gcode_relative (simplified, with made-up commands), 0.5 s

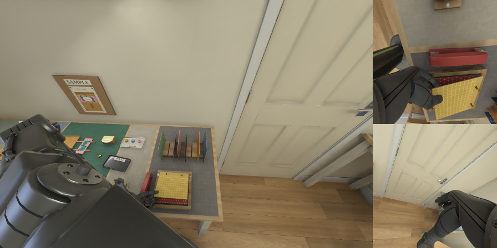R 404 -400 543, 0 0 -100, 100 0 0, 81, tips 13 -10 103, 18 89 104, 3 90 105, -11 90 102, -24 88 86. L 229 275 59, 86 -44 -26, 32 7 95, 10, tips 12 -28 104, 21 -51 105, 5 -51 105, -8 -36 49, -19 -35 44. Base. Head 33 46. Camera 119 43 738, 58 38 -72, 54 -84 0

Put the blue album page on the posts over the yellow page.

T1 G91 G1 X-0.4 Y0.1 Z0.2
T2 G91 G1 X11.0 Y-7.2 Z20.7 A-10.3 B3.4 C11.3 S13.9
T2 M100 (index) -1.0 -0.6 0.0
T2 M100 (middle) 0.0 -1.3 0.1
T2 M100 (ring) 0.1 2.2 3.5
T2 M100 (little) 0.5 1.7 3.8
